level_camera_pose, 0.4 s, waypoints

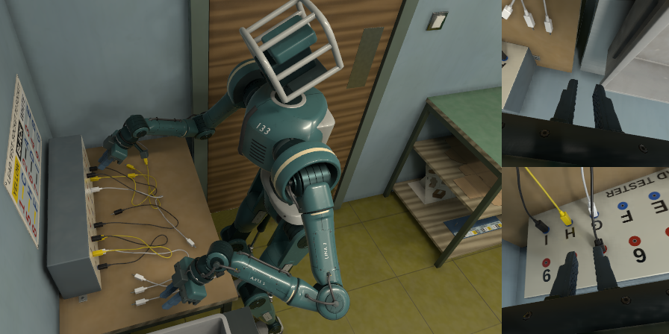R -437 1014 1002, -65 75 -12, 20 1 -98, 22. L -141 1014 507, -64 73 -21, 32 0 -95, 22. Base. Camera 1176, 6 70 71, 100 -8 0
R391753501435575488520501402022 L465754377436573479532500405022 B500500500

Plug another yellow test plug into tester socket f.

R403763521437575520472502404022 L465754377436574480531501405022
